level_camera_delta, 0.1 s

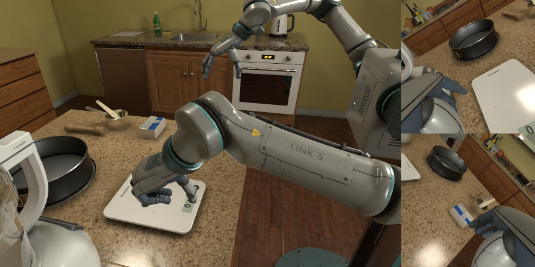R 64 271 829, 0 100 0, -100 0 -5, 93, tips 15 -10 122, 21 103 119, 4 105 123, -13 105 119, -28 101 98. L -82 359 364, 7 98 16, 99 -4 -17, 62, tips 15 10 122, 21 -103 119, 6 -31 92, -9 -30 96, -16 -31 83. Camera 482, -1 51 86, 100 2 0

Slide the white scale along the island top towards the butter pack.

R500500500500500500500 L461535493503503500500t500500500m500500500r500501495l500500500
